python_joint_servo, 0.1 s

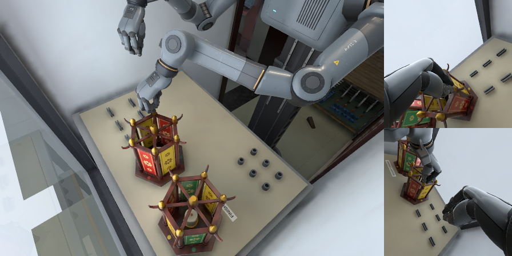R joints 22 31 2 114 45 -95 -6, 576 -269 336, 0 1 -100, 87 50 0, 0, tips 17 41 123, 24 53 125, 6 50 124, -13 41 61. L joints 57 11 -57 77 24 -80 63, 635 -90 250, -6 0 -100, -100 7 6, 0, tips 17 -39 124, 24 -53 125, 6 -53 125, -13 -40 67. Torso joints 800. Base. Camera 827 353 748, -39 -47 -79, -80 60 4
right.servo_j([0.379, 0.536, 0.033, 1.991, 0.792, -1.652, -0.106])
right.gripper.move(0.000)
right.move_thumb(0.017, 0.041, 0.123)
right.move_index(0.024, 0.053, 0.125)
right.move_middle(0.006, 0.050, 0.124)
right.move_ring(-0.013, 0.041, 0.061)
left.servo_j([0.992, 0.198, -0.989, 1.348, 0.423, -1.399, 1.101])
left.gripper.move(0.000)
left.move_thumb(0.017, -0.039, 0.124)
left.move_index(0.024, -0.053, 0.125)
left.move_middle(0.006, -0.053, 0.125)
left.move_ring(-0.013, -0.040, 0.067)
torso.move(0.800)
base.move(0.000, 0.000, 0.000)

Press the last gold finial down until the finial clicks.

right.move_thumb(0.018, 0.044, 0.122)
right.move_index(0.024, 0.050, 0.124)
right.move_middle(0.006, 0.049, 0.123)
right.move_ring(-0.013, 0.042, 0.061)
left.servo_j([0.991, 0.197, -0.989, 1.346, 0.423, -1.397, 1.101])
left.move_thumb(0.017, -0.047, 0.121)
left.move_index(0.023, -0.047, 0.123)
left.move_middle(0.006, -0.050, 0.123)
left.move_ring(-0.013, -0.040, 0.065)
